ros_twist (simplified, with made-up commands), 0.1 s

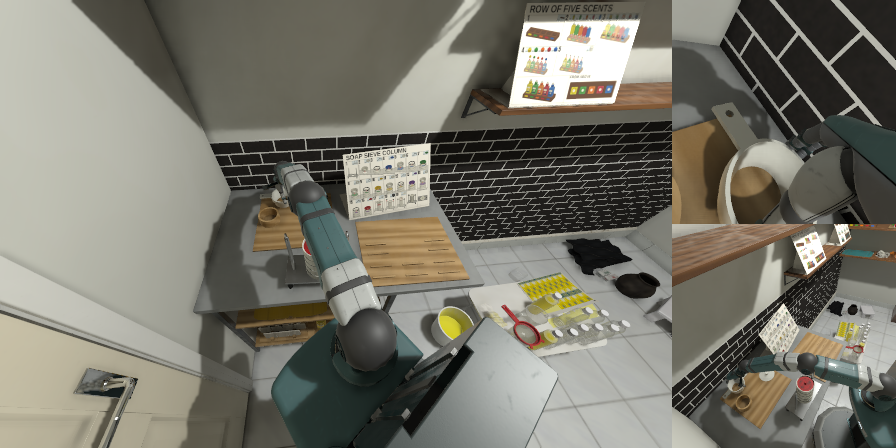R 814 -204 868, 0 0 -100, 96 -28 0, 96, tips 16 -13 122, 21 109 123, 4 107 125. Base. Head -39 49. Camera 1 123 1598, 51 -42 -75, -63 -77 0

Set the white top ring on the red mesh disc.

twist: {linear: {x: 0.000, y: 0.001, z: 0.010}, angular: {x: 0.00, y: 0.00, z: 0.00}}
gripper: {position: 0.091}
thumb: {thumb_x: 0.000, thumb_y: 0.000, thumb_z: 0.000}
index: {index_x: 0.000, index_y: 0.000, index_z: 0.000}
middle: {middle_x: 0.000, middle_y: 0.000, middle_z: 0.000}
cmd_vel: {linear: {x: 0.000, y: 0.000}, angular: {z: 0.00}}
head: {pan: 0.00, tilt: 0.00}
